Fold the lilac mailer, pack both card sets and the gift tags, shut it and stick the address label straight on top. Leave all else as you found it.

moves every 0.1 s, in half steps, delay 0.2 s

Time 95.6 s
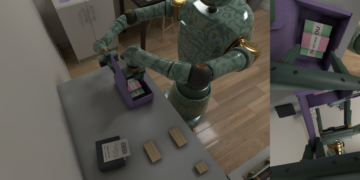C555 R468660392546500411589502546008e487648497 L493681387497600504589501545083e556619345

L546466415536490525500
L544466414538490527486
L531472421539490528500
L515478426541488529490
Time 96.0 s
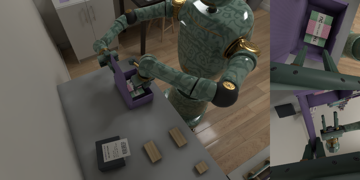C555 R468660392546500411589502546008e487648497 L500673373481595523586505551043e575623325

L495486432542488531500
L484490436544488532491
L475492437545486536500
L472492437545486536496
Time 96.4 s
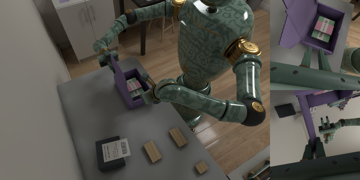C555 R468660392546500411589502546008e487648497 L503669357460579547580506559019e596633313

L473494443542486533500
L475496452536488528495
L473498467529492522500
L469498484518496516500
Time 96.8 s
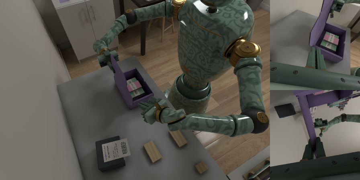C555 R468660392546500411589502546008e487648497 L498667344439548562573504568002e605646312

L457496501509498508500
L449496514505498504500
L457498526
L470500535
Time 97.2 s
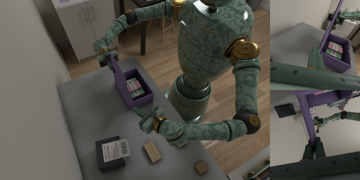C555 R468660392546500411589502546008e487648497 L491667340432531566570502572000e601652314

L486498541
L495498540
L501500527
hold
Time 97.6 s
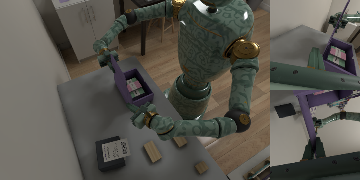C555 R468660392546500411589501546008e487648497 L484667346431530566569502572000e595653316

L500500506
hold
L503500505500502500510
L512500505500506500508
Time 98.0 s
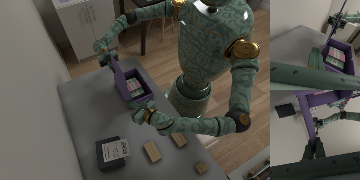C555 R468660393546500411589502546008e487648497 L484667349431530566569502572000e595654316

L520500507500512500517
L520500507498514499500
L513500509498516499530
L505500512500518500500
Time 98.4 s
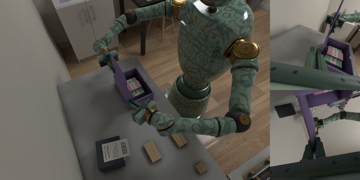C555 R468660393546500411589502546008e487648497 L486667350434530568572502569019e596654316

L502500520500520500514
L498500527500520500500
L496498533500520500505
L493500536500522500500
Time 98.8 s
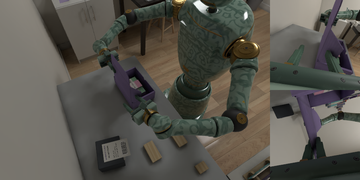C555 R469660392549500413587501549008e487648496 L487667351441530575579502562060e592653317

L490500539498520499500
L486500544498516499500
L484498547500512500482
L480498546
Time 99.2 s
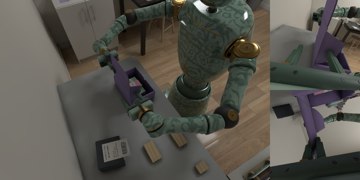C555 R469660393548500412588501548008e487648496 L486667358453531583587501549066e584652321

L479498543499502502473
L482498537
L487498531
L493498518
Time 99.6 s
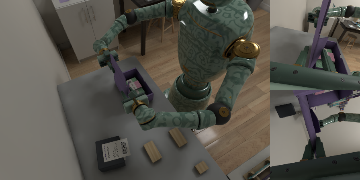C555 R468660392546500411589501546008e487648497 L482667367458531585590502544033e578653324

hold
hold
L500500500500500500467
hold
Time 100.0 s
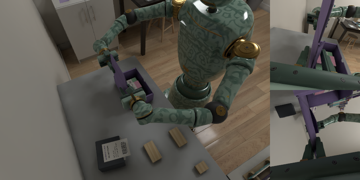C555 R468660392546500411589502546008e487648497 L480667371458531585590502543033e576653326

hold
hold
L500498500500498500500
hold
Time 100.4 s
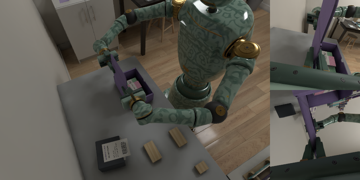C555 R468660392546500411589502546008e487648496 L480667371459531586590502543010e576653326

hold
R507498504498500506500 L506498502496498507500
R515498507493500515500 L509500505493498515500
R522500511488500524500 L516502509488498524500
R528502513485500530500 L521504510485498530500
R532504514483500533500 L522506511483498535500
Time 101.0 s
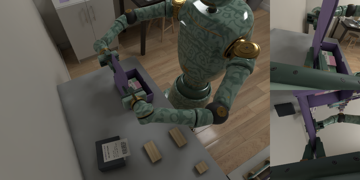C555 R469660393546500411588507546008e487649498 L481667372457531585590507543009e578654325

R532506514483500535500 L522508511482500537500
R531510516482498537500 L522512511482500537500
R531512516481498534500 L519514511482498537500
R530514515481498534500 L518516510482498537500e536520491
